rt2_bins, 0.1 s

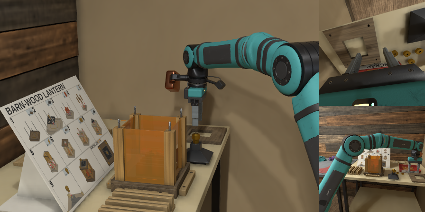R 680 -606 80, 0 0 -100, -17 99 0, 63. Camera 160 847 518, 40 -88 -24, -91 -41 -2

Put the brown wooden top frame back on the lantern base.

0 128 128 117 128 128 128 110
